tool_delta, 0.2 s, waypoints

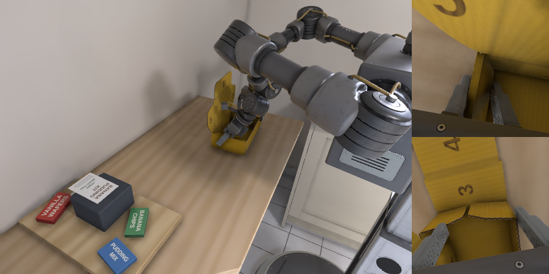R 212 541 1011, -7 100 3, 91 8 -41, 98. L 79 574 848, -52 84 14, 41 10 91, 30. Base. Camera 1517, 1 55 83, 100 -3 0

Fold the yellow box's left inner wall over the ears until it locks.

R501500503496500500499 L497497507493500496483 B500500500
